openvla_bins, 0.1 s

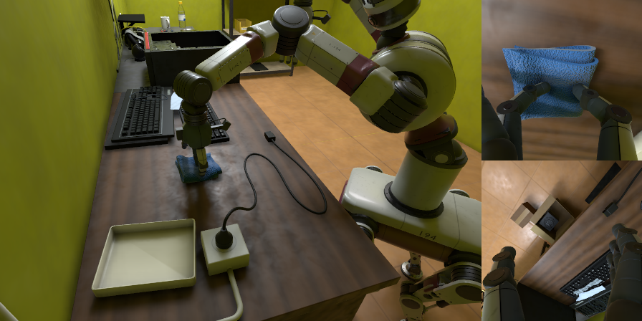R 192 -370 947, -2 81 58, -47 51 -72, 126, tips 0 -75 145, 23 74 147, 0 74 147, -23 74 147. L -119 16 790, -2 81 58, 36 55 -75, 30, tips 0 25 144, 23 -102 129, 0 -23 146, -23 -103 129. Camera 504, 2 -81 -58

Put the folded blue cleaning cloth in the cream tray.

128 128 128 128 128 128 255 128 128 128 128 128 128 128 128 128 128 128 128 128 128 128 128 128 128 69 128 129 128 128 128 128 128 127 129 128 128 128
